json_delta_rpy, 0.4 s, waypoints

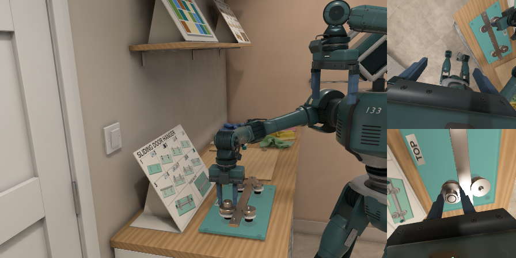R 578 -99 78, 1 1 -100, -75 66 0, 38. L 389 148 434, 0 0 -100, 0 -100 0, 110. Base. Camera 1065 803 570, -38 -90 -23, -92 40 -5

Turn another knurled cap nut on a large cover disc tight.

{"right": {"position": {"x": 0.4, "y": -0.2, "z": 0.5}, "rotation": {"roll": -0.2, "pitch": -0.4, "yaw": 52.9}}, "left": {"position": {"x": 0.0, "y": 0.2, "z": 0.0}}, "base": {"forward": -0.3, "left": -0.3, "turn_left": 0.0}}
